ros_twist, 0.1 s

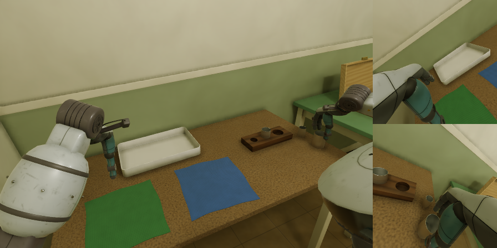R 727 -586 88, 0 0 -100, 92 -39 0, 72, tips 21 10 153, 30 102 154, 5 104 154. L 736 382 233, 0 0 -100, -100 0 0, 119, tips 22 14 152, 30 -130 154, 6 -130 154. Base. Camera 104 299 671, 84 -26 -48, -34 -94 -8

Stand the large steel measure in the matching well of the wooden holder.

right_twist: {linear: {x: 0.001, y: 0.003, z: -0.052}, angular: {x: 0.00, y: 0.00, z: 0.00}}
right_gripper: {position: 0.064}
right_thumb: {thumb_x: 0.000, thumb_y: 0.010, thumb_z: 0.000}
right_index: {index_x: 0.000, index_y: -0.012, index_z: 0.000}
right_middle: {middle_x: 0.000, middle_y: -0.015, middle_z: 0.000}
left_twist: {linear: {x: 0.000, y: 0.000, z: 0.000}, angular: {x: 0.00, y: 0.00, z: 0.00}}
left_gripper: {position: 0.119}
left_thumb: {thumb_x: 0.000, thumb_y: 0.000, thumb_z: 0.000}
left_index: {index_x: 0.000, index_y: 0.000, index_z: 0.000}
left_middle: {middle_x: 0.000, middle_y: 0.000, middle_z: 0.000}
cmd_vel: {linear: {x: 0.000, y: 0.000}, angular: {z: 0.00}}
